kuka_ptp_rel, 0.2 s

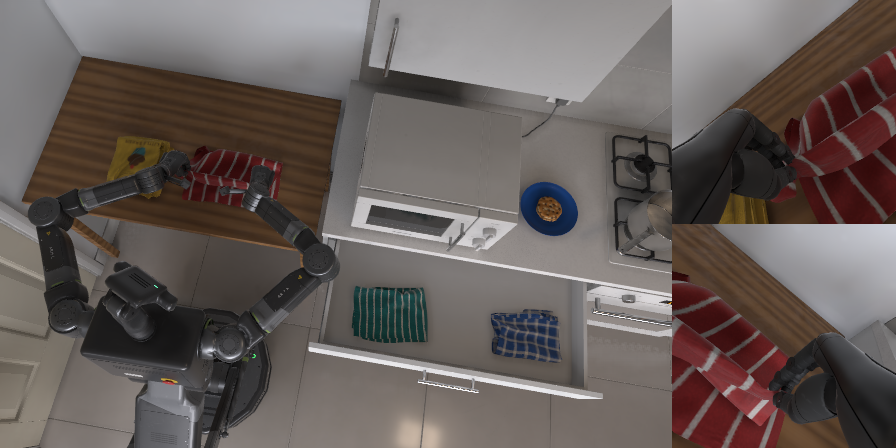R joints 112 43 -108 100 57 -54 70, 623 -169 872, 13 6 -99, 99 6 14, 0, tips 12 38 124, 23 49 125, 5 55 126, -10 43 56, -22 42 51. L joints 97 34 -87 96 50 -66 65, 629 91 873, 13 -7 -99, -99 10 -14, 0, tips 15 -39 124, 21 -53 126, 3 -52 126, -13 -47 122, -28 -49 109. Torso joints 182. Base. Camera -52 -460 2441, 34 0 -94, 14 -99 5

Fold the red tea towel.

R: PTP_REL {A1 -0.30, A2 0.47, A3 -0.12, A4 2.24, A5 0.14, A6 -1.64, A7 0.88}
L: PTP_REL {A1 -0.50, A2 0.78, A3 -0.11, A4 2.28, A5 0.52, A6 -1.68, A7 0.74}
